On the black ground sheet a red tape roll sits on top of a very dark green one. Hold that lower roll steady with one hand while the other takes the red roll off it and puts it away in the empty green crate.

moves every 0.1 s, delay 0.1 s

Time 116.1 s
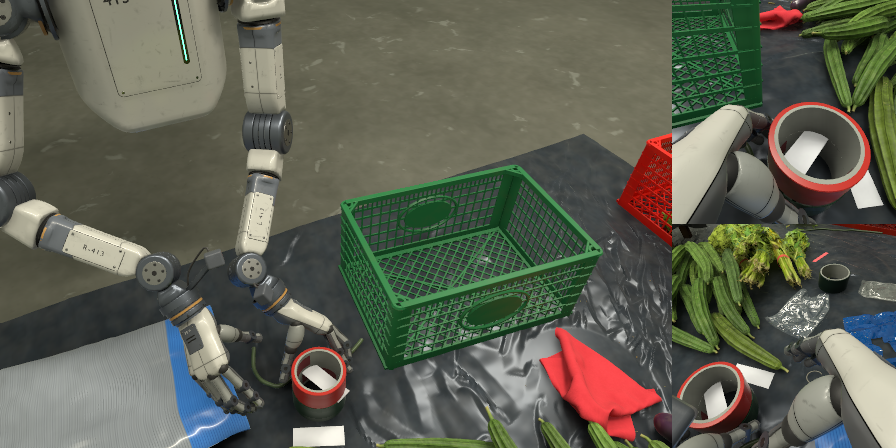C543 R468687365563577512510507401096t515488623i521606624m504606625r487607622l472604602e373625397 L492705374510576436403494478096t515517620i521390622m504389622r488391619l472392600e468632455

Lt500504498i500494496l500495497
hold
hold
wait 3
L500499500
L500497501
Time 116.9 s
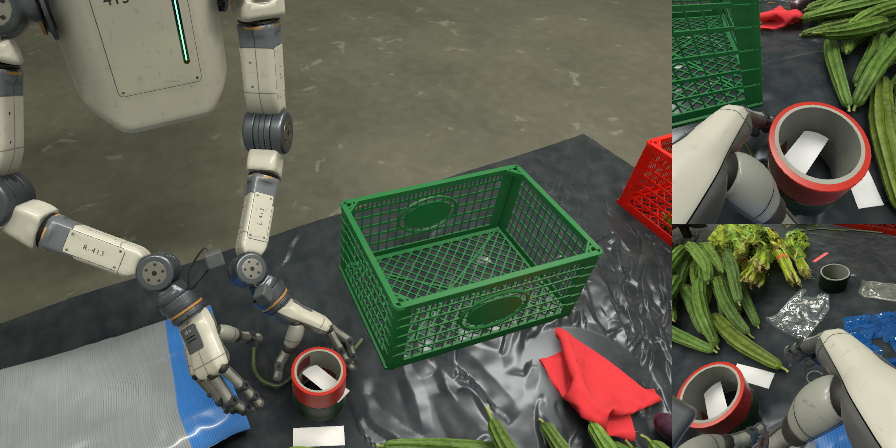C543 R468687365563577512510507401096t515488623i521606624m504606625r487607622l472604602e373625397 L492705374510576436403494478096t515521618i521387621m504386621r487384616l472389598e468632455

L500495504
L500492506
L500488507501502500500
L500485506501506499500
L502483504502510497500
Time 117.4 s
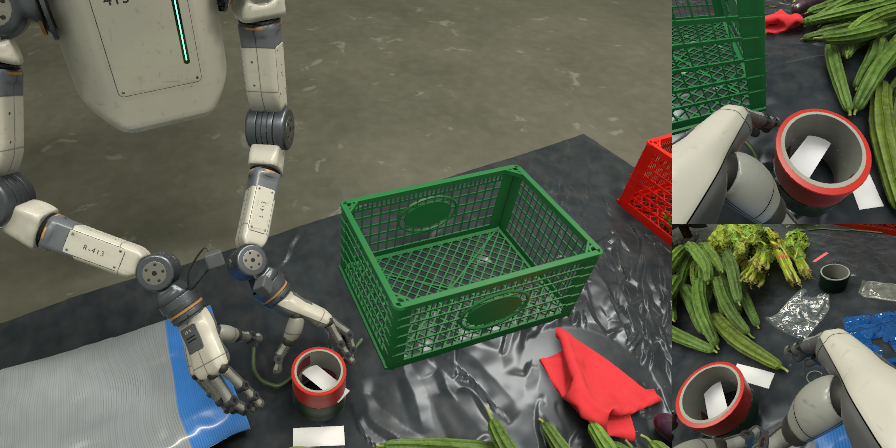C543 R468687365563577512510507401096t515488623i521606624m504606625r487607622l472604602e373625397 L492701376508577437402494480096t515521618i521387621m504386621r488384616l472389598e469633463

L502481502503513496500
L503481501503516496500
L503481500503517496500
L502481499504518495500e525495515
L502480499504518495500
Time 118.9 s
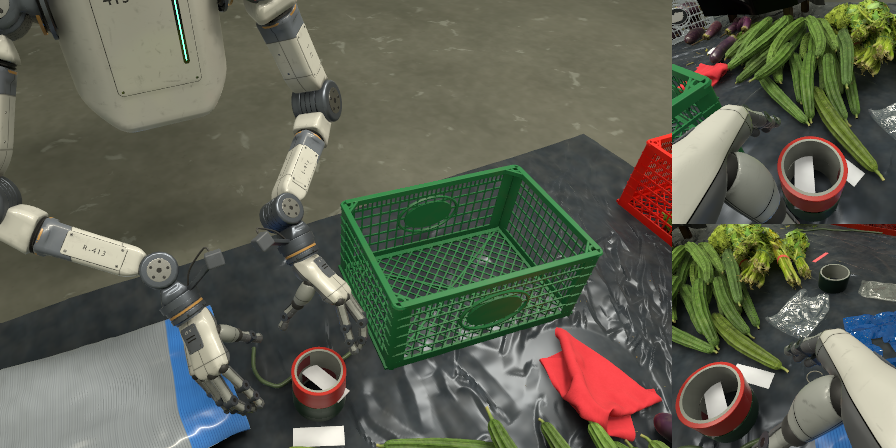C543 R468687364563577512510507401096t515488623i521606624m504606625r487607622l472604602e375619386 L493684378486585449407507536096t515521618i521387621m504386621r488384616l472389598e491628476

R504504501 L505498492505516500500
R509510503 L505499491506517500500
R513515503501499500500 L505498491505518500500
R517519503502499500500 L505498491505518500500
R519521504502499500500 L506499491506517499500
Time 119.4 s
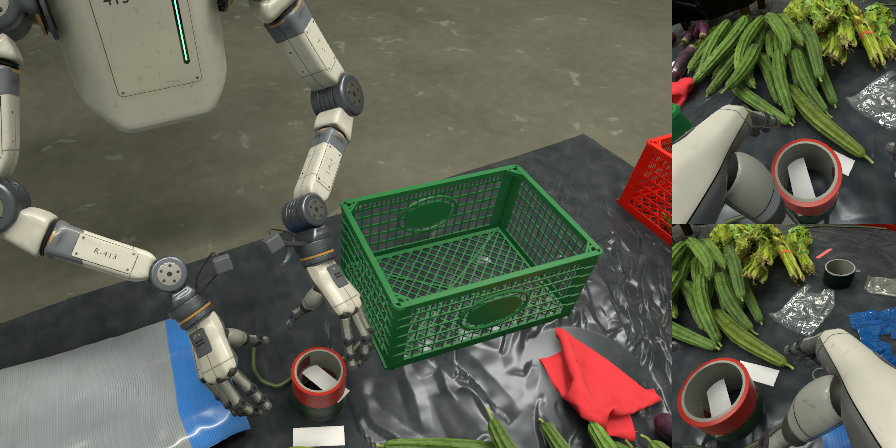C543 R473692365563576513511508401096t515488623i521606624m504606625r487607622l472604602e382622389 L495683374474589464422503563096t515521618i521387621m504385621r488384616l472389598e504621471

R519521504501499501500 L505499491506517499500
R519521504501499501500 L505498491505518500500
R519521504 L505498491505518500500
R517520503500500500500 L505499491505517500500e518477475
R514518503 L503500490506517500500e515477473
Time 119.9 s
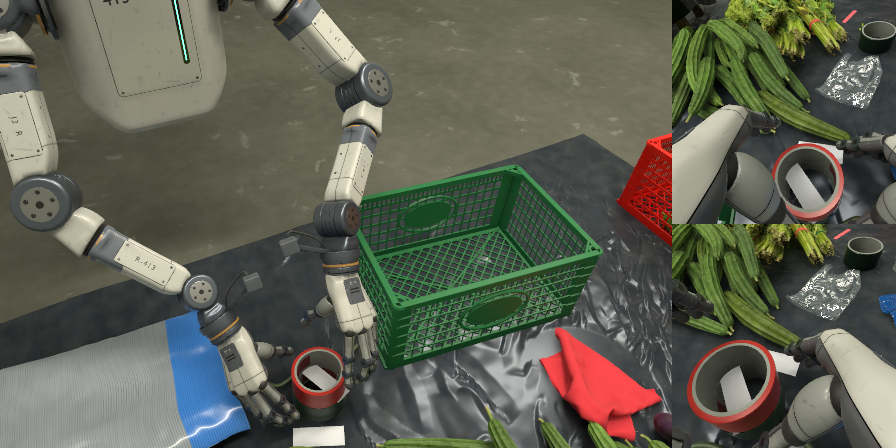C543 R483704368563576516513510401096t515488623i521606624m504606625r487607622l472604602e400624398 L497683370466593483446496584096t515521618i521387621m504385621r488384616l472389598e515611459

R510514503 L503501492505515500500
R506509502 L500504494503511500500
R503505501500500500500 L499507496502507500500
L497507498
L498505499500501500500
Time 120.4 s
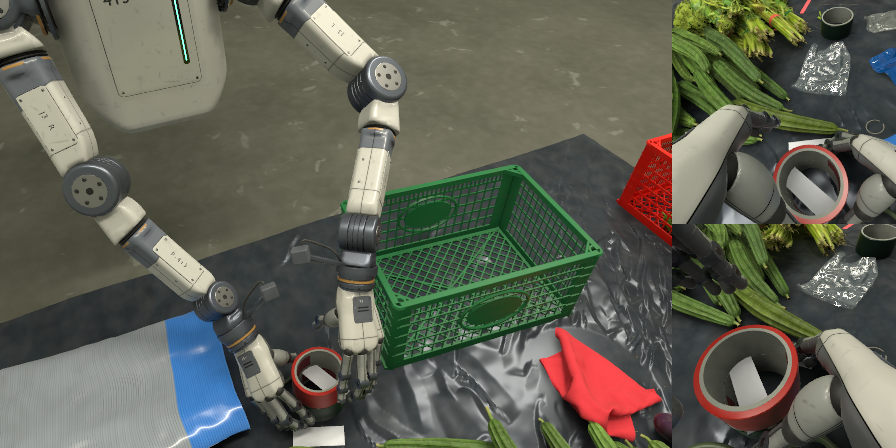C543 R487709369563576517514511401096t515488623i521606624m504606625r487607622l472604602e410623404 L498686367465594497465489593096t515521618i521387621m504385621r488384616l472389598e516606450

hold
hold
hold
Rt500505501i500495501m500494500r500494500l500496502
Rt500512501i500488501m500488500r500488500l500491505
Ri500486501m500488500r500488500
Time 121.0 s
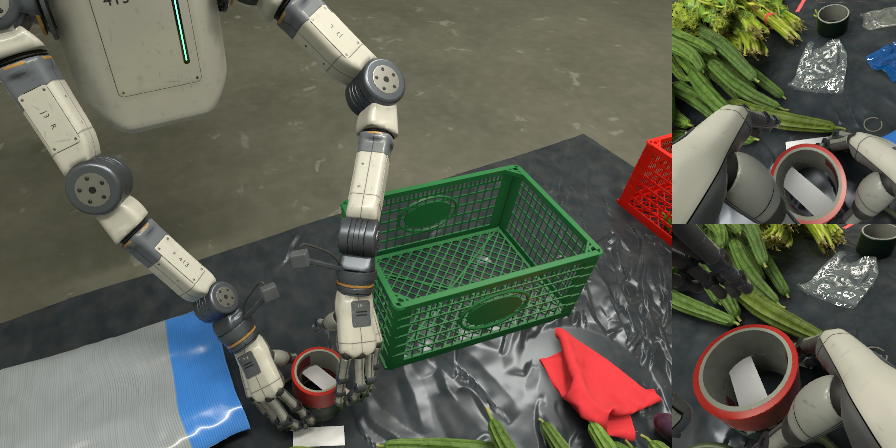C543 R487709369563576517513510401096t515491624i521602625m504603625r488603622l472602604e410623404 L498687367465594497466490593096t515521618i521387621m504385621r488384616l472389598e516607450

Rt500509500i500492500m500494500r500494500
Rt500503501i500501501m500503500
Rt501508502i500499501m500503500
Ri500497501
Rt501509501i500493501m500498500r500498500l501498501 L500501501
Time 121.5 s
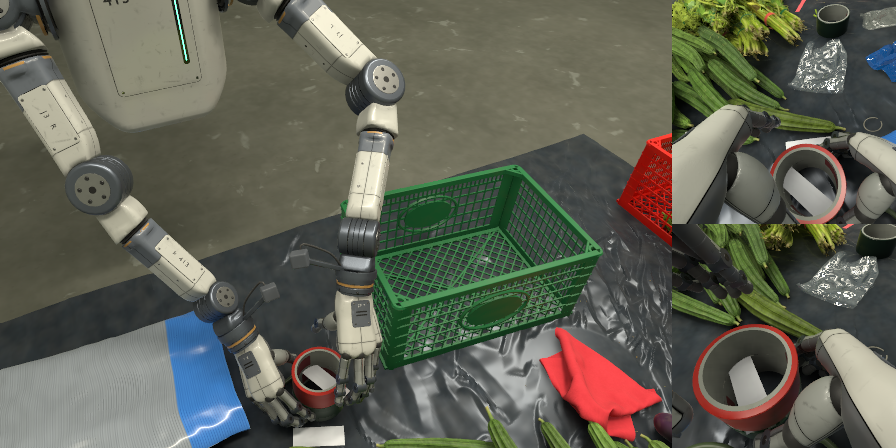C543 R487709369563576517513510401084t515499625i521598626m504597625r488594622l472595607e410623404 L498686367465594497466490593096t515521618i521387621m504385621r488384616l472389598e516607450

Rt500507501 L499504503
Rr500498500 L497510504
L495515504
L493517503
L494518502
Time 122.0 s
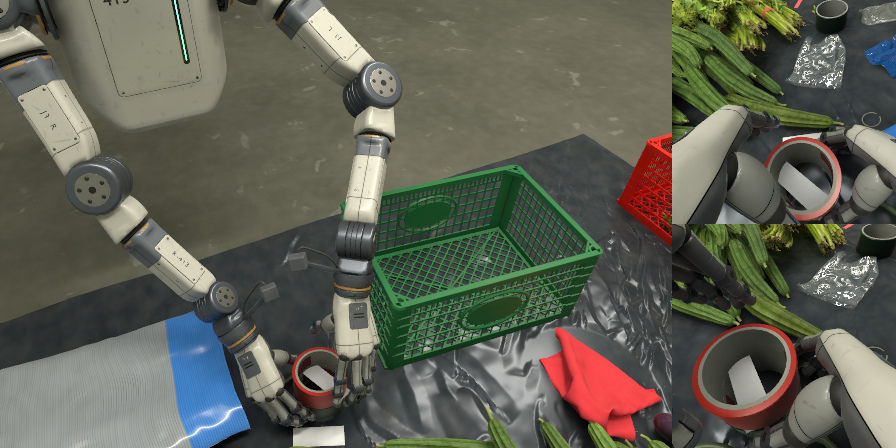C543 R487709369563576517513510401082t515499625i521597626m504595625r488592622l473593608e410623404 L496691369465593497466489593096t515521618i521387621m504385621r488384616l472389598e513610450

L495513500
L497507500
L499503500
hold
hold
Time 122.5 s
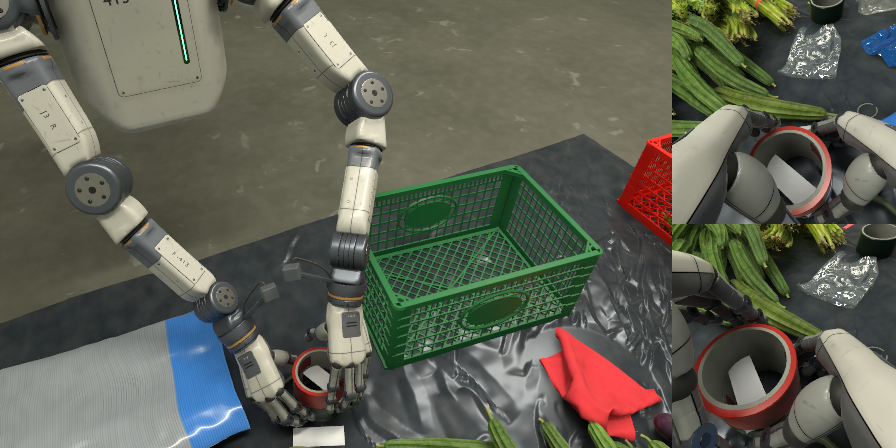C543 R487709369563576517513510401082t515499625i521597626m504595625r488592622l473593608e410623404 L494696369465593497466490593096t515521618i521387621m504385621r488384616l472389598e511612449

hold
Lt500495503i500511504m500505503r500505503l500509506
hold
Lt500494503m500505503r500505503
Lt500495502i501497499m500505502r500505503l500504502
Lt500496502m500505501r500505502l500504502
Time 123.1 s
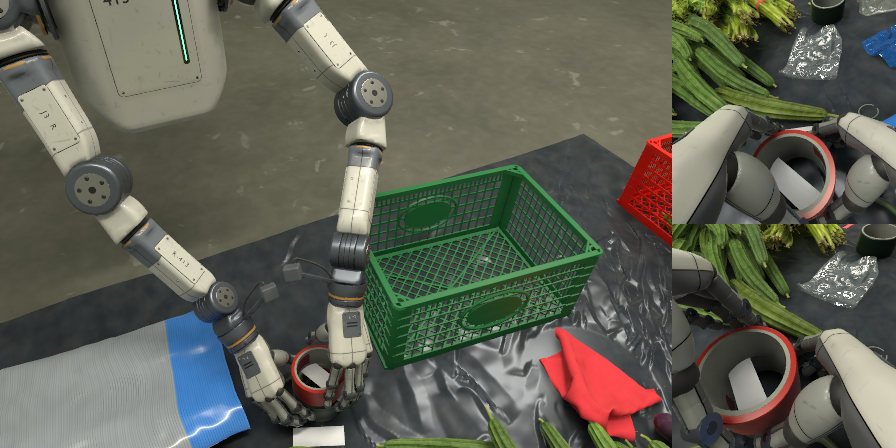C543 R487709369563576517513510401082t514499625i521597626m504595625r488592622l473593608e410623404 L495696369465593497466490593096t515515621i520400626m504391624r488389620l472398604e511611449

Rt502507501i499493501 Lm500505501r500505502l500504502
Lt500497502i500497499m500504501r500505501l500505502
Lt500496501m500506500r500506500l500505502
Lt500499500m500505500l500505502
Lm500505500r500504500l499506501
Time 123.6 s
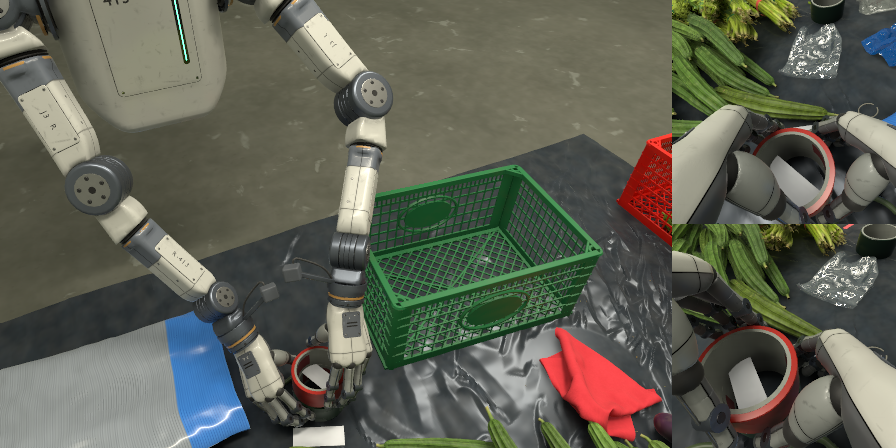C543 R487709369563576516513510401082t515499625i521597626m504595625r488592622l473593608e410623404 L494696369465593497466490593096t515512623i521395625m504399625r488399622l473409609e511612449

Lm500506500r500505500
Lr500505500l500504500
Lt500493502i500502500m500501500r500502500l500492498
Lt500485504i500506502m500501501l500488497
Lt500479504i500508502m500503500
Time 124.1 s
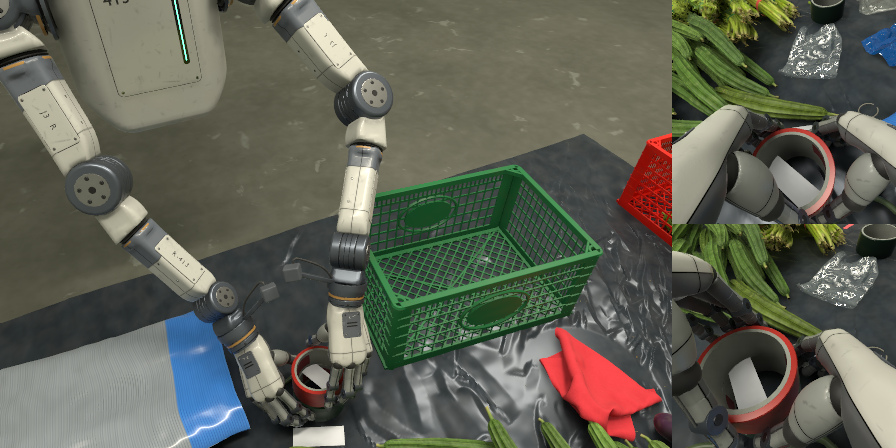C543 R487709369563576516513510401082t515499625i521597626m504595625r488592622l473593608e410623404 L494696369465594497466490593096t515511623i521397625m504403625r488404622l472410609e511612449

Lt500478504i500508502m500506500
L500500500i499509502m500507500r500501500l500499500
L500499500m500509500
L500496500
L500494500i500508502
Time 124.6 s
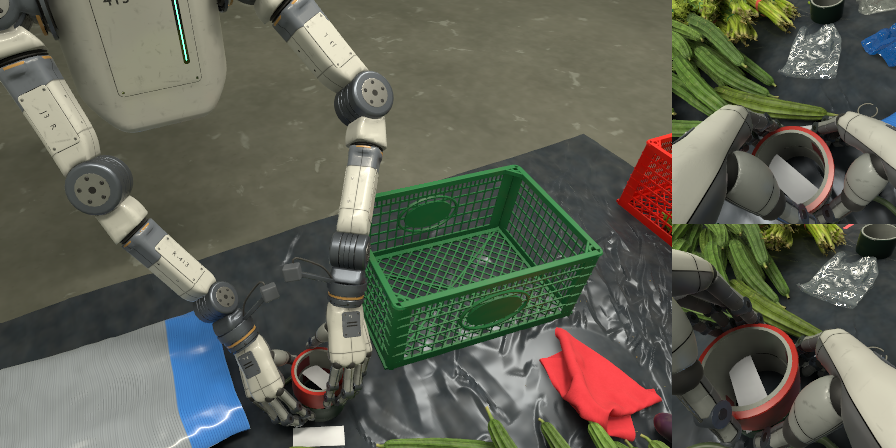C543 R487709369563576516513510401082t515499625i521597626m504595625r488592622l473593608e410623404 L494696369465594498466489593092t515507625i521399625m504401625r488404622l472404606e512611449

L500492499
L500492499
L500493499
hold
hold
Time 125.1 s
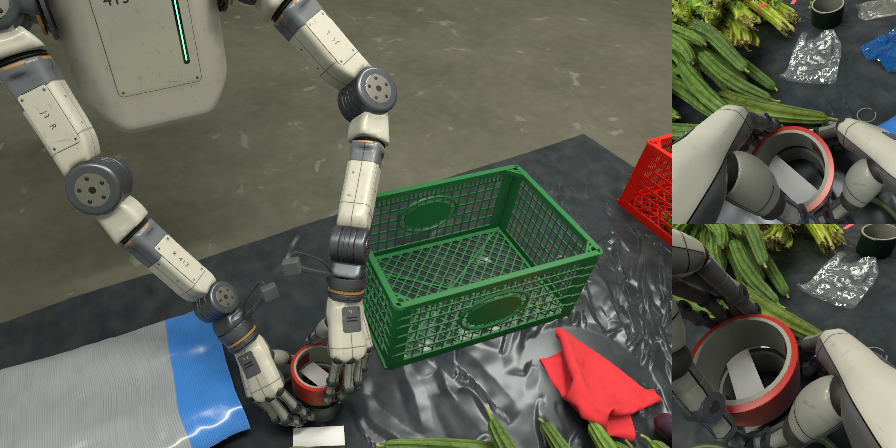C543 R487709369563576516513510401082t515499625i521597626m504595625r488592622l473593608e410623404 L494692369465593497466490593092t515507625i521398625m504402625r488404622l472404606e513610450

hold
L500497500
L500492500
L503483501500498500500
L505475502501495500500t499482502
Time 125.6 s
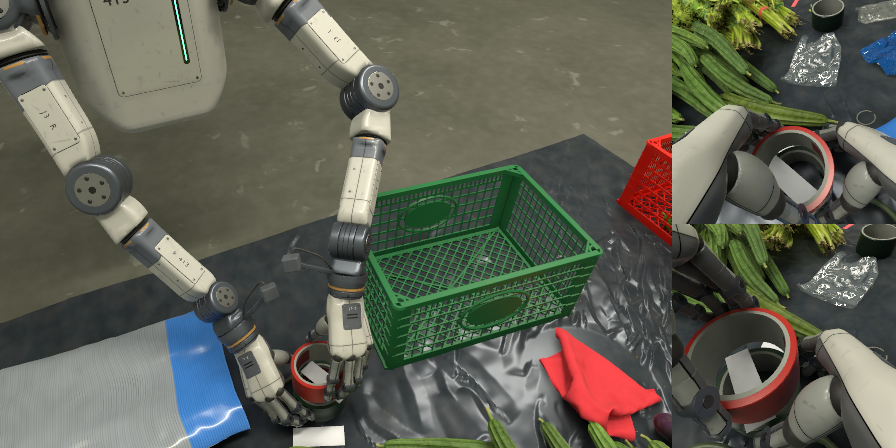C543 R487709369563576516513510401082t515499625i521597626m504595625r488592622l473593608e410623404 L495688369465594497465490593092t515507625i521398625m504402625r488404622l472404606e515609452

L510466504501491500500e514488515
L513459505500487500500e516486518
L516454505500484500500
L517454507500483500500
L519454508500482500500
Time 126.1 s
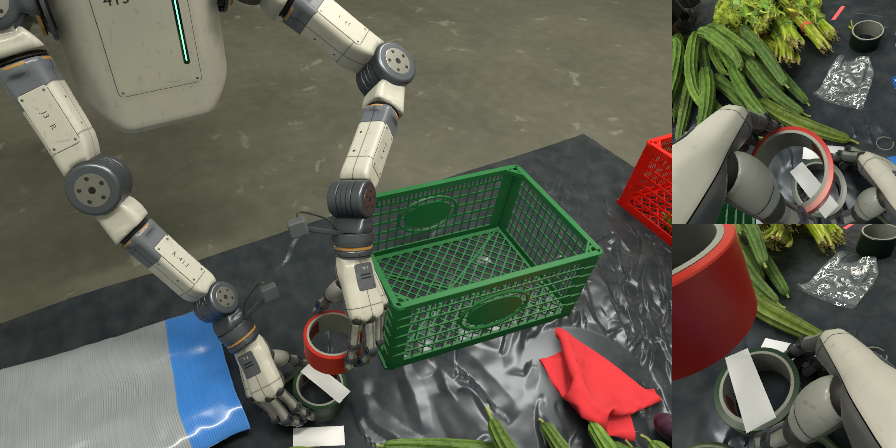C543 R487709369563576516513510401082t515499625i521597626m504595625r488592622l473593608e410623404 L502666371467594488442490581091t514506624i521398625m504402625r488404622l472404606e522603461

L520457511500481500500
L522462515500481500500
L524469519501482501500t501483503
L526474524501482501500
L527479527500482500500e508480523
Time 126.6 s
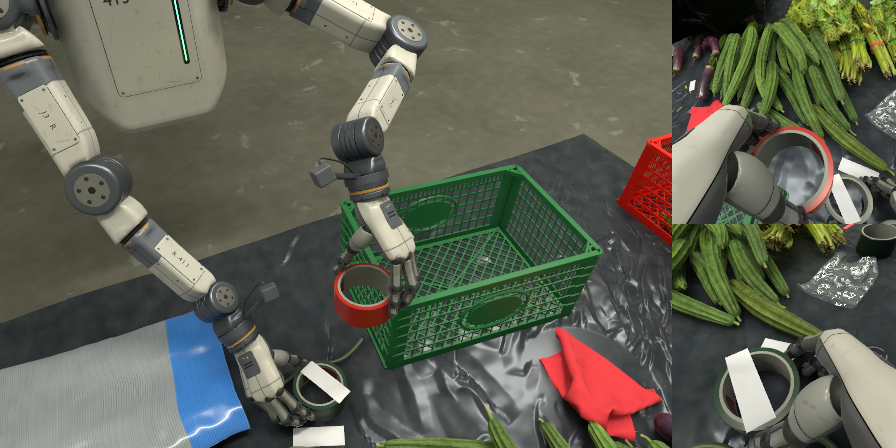C543 R487709369563576516513510401082t515499625i521597626m504595625r488592622l473593608e410623404 L515647380473594477418490556092t515507624i521399626m504402625r488404622l472404606e527594471

L529485529500482500500e507479524
L530490531500482500500e504481524
L531497532500482500500e503481524
L533504533501481500500
R500500500 L535510535501481500500
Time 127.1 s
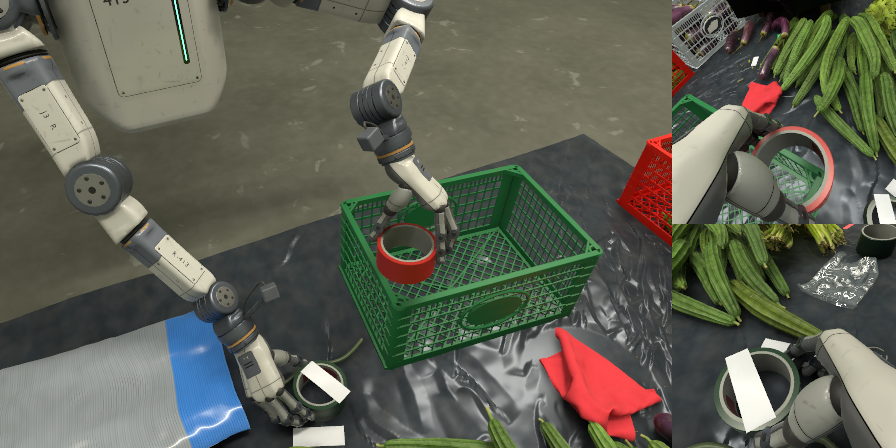C543 R487709369563576516513510401082t515499625i521597626m504595625r488592622l473593608e410623403 L532643397482594469403490524092t515507624i521399626m504402625r488404622l472404606e529584484

L535514535500482500500
L535516535500482500500
L534517534500482499500
L529515529500485499500
L523513524501488500500
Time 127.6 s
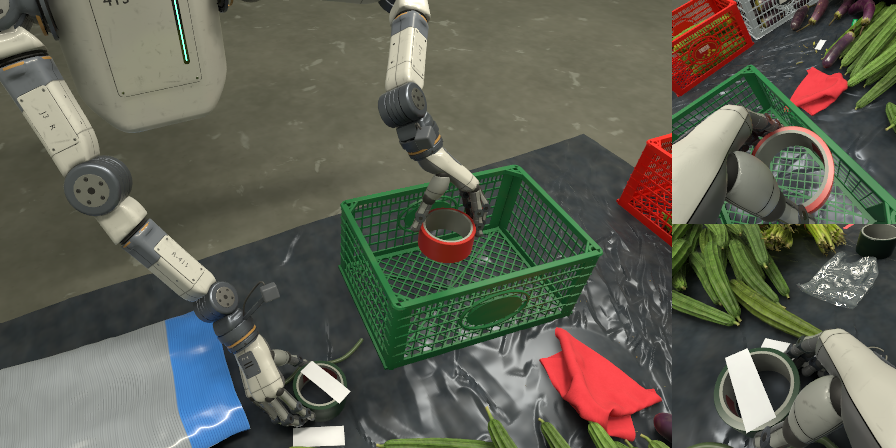C543 R487709369563576516513510401082t515499625i521597626m504595625r488592622l473593608e410623403 L550652415493593465401490492092t515507624i521399626m504402625r488404622l472404606e529577492

L515509516501492500500
L509506509500495500500
L504503503
L501501501
Lt501484503i499508502m501509501
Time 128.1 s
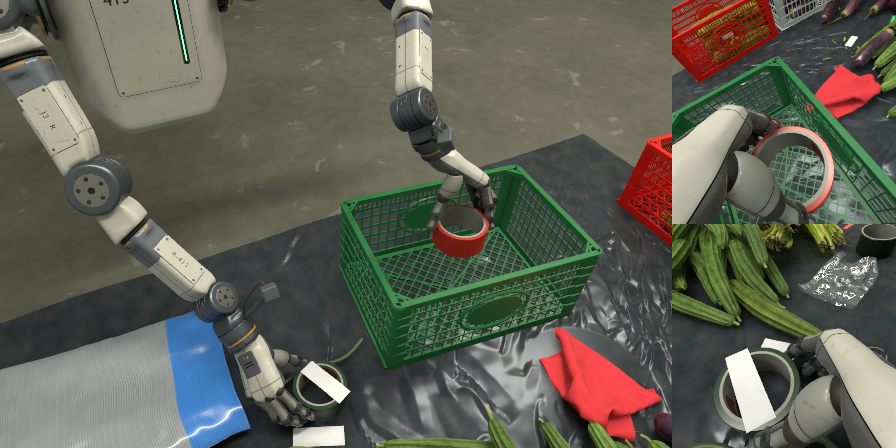C543 R487709369563576516513510401082t515499625i521597626m504595625r488592622l473593608e410623403 L555655420496593465402489483092t515507624i521399626m504402625r488404622l472404606e528577493

hold
L500500500
L500504500
L499510500
L499520501
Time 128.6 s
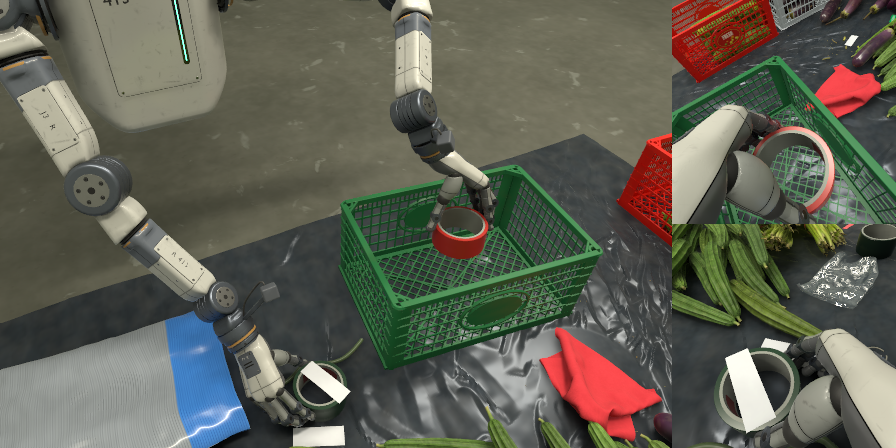C543 R487709369563576516513510401082t515499625i521597626m504595625r488592622l473593608e410623403 L555657420496594465402489483092t515508624i521399626m504402626r488404622l472404606e528578492

L499528501
L499537502
L499542502
L499544501
L500544501e492528486
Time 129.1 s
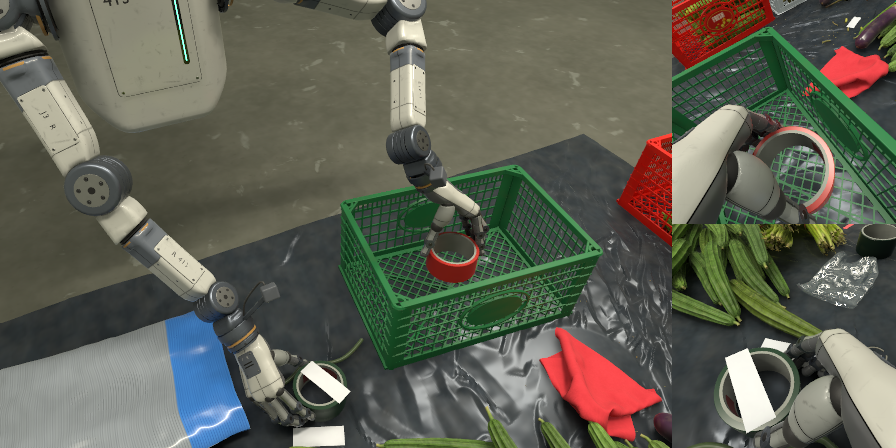C543 R487709369562576516513510401082t515499625i521597626m504595625r488592622l473593608e410623403 L555677420496593465402489484092t515508624i520399626m504402626r488404622l472404606e526591488

L500544502
L500540501t499483503i500508502
L499536501
L500531501
L500524501
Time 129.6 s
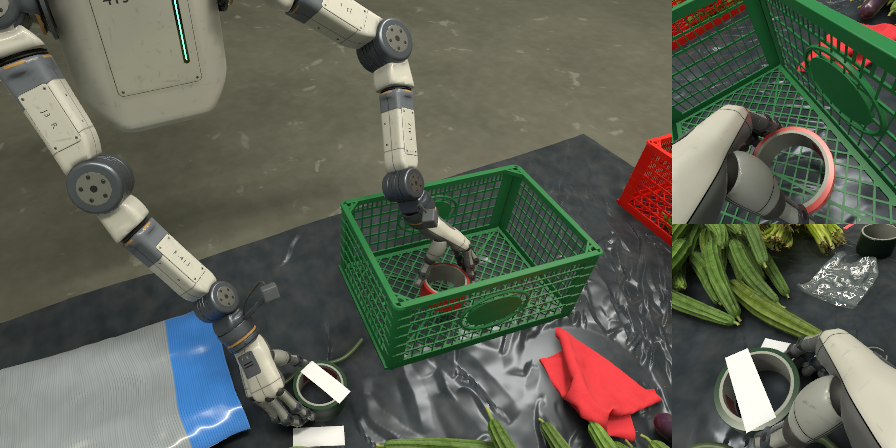C543 R487709369563576516513510401082t515499625i521597626m504595625r488592622l473593608e411623404 L555698420496593464402489484092t515508624i521399626m504402626r488404622l472404606e520604481

L500517501501499499500
L500512500
L500509500500500500500
L500505500
L500502500
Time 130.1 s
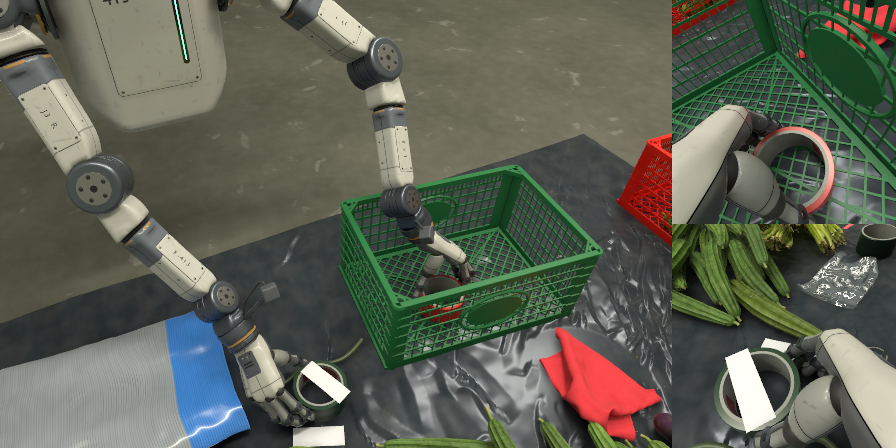C543 R487709369563576516513510401082t515499625i521597626m504595625r488592622l473593608e411623404 L555705420496594465402490484092t515508624i521399626m504402626r488404622l472404606e517609478

L500501500
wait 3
Rt500503500i500496500 Lt500492502i500504501m500504500
Rt500499500i499500500 Lt500499500i500501500m500501500
Rt500498500i500502500m500502500r500502500l500502499 Lt500502499i500498499m500498500r500498500l500498499
Rt500498500i500502500m500503500r500503500 Lt500503499i500496499m500496500r500495500l500496498
Lt500508496i500490495m500488497r500486498l500493496
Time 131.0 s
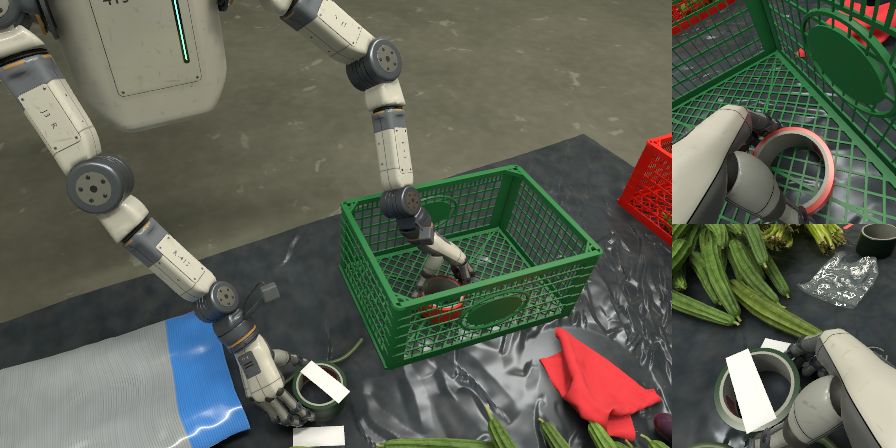C543 R487709369563576516513510401085t515497625i520598626m504596625r488593622l473593608e411623404 L555705420496594465402490483095t514510624i521398625m504401626r488403622l472403606e517609478

Lt500507497i500493497m500489497r500487498l500494496
Rt500499500m500502500r500506500l499507497 Lr500491498l500493496
Rt500498500i500501500 Ll500494496
Rt500498500l499506497 Lt501500500i500496498
Ll500499499
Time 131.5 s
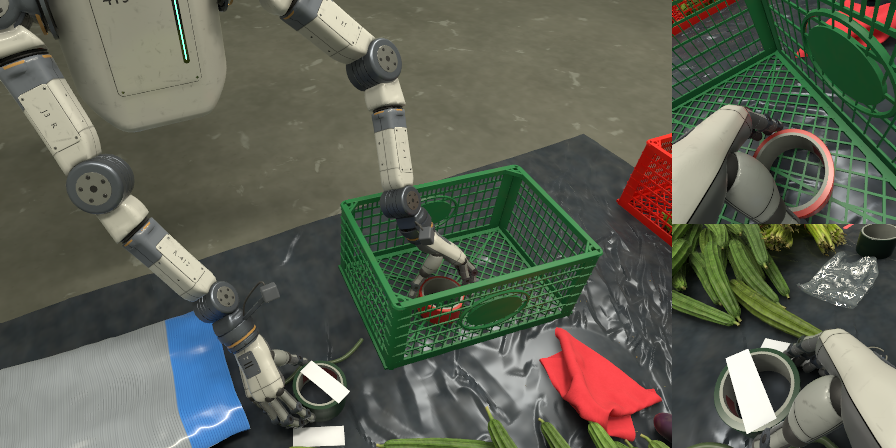C543 R487709369563576517513510401090t515495625i521600625m504600625r487600622l472599605e411623404 L555705420496594465402490483096t514517621i521394624m504389623r488389620l472393600e517609478

Rt500499500
Ll499498499
L500499500
R499500500 L500497500l499497498
R497500499 L500492500
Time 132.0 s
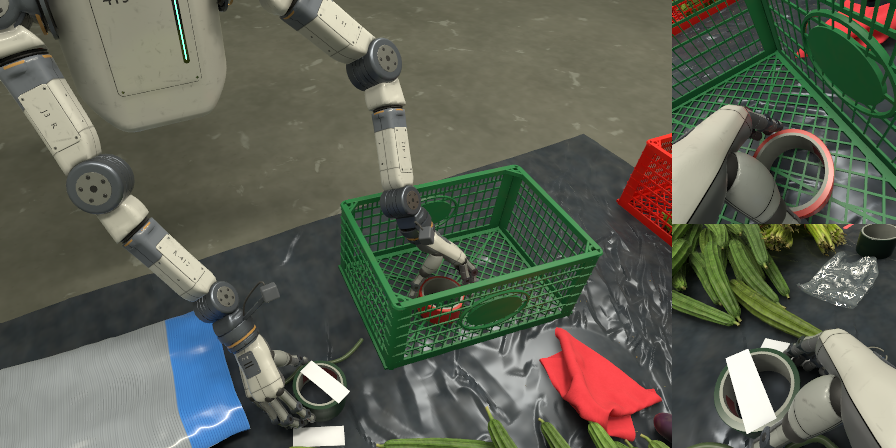C543 R487709369563576517513510401091t515494625i521600625m504600625r488601622l473597606e411623404 L555704420496594465402490483096t515517621i521394624m504389623r488389619l472393600e517609478

R494499499 L500486500
R492498499 L500477499l500498499e512483509
R490499499 L500468499e515476511
R488499498 L501459499
R488498499 L501453499l500501500
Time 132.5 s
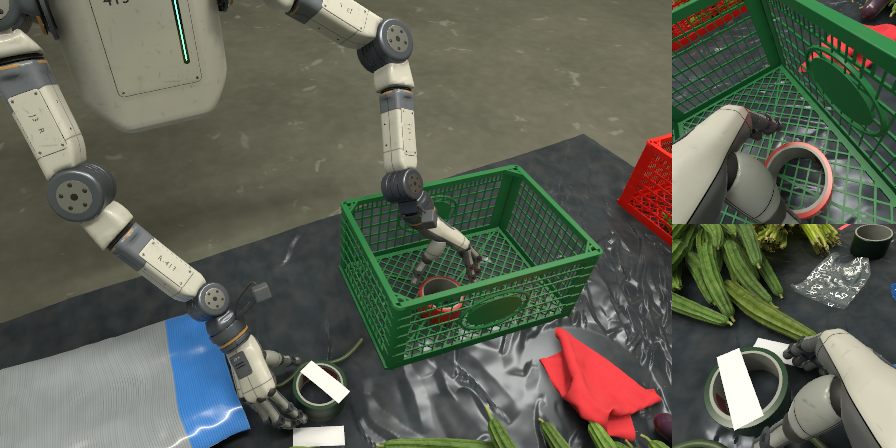C543 R483709368563576516513510401091t515494625i521600625m504600625r488601622l473597606e402625401 L555690420497594465402490483096t515517621i521394624m504389623r488389619l472391599e523599484

R488498499 L500450498l500501500
R490498499 L500449498
R493499499 L500449499l500499500
R495499499 L501448499
L500452499
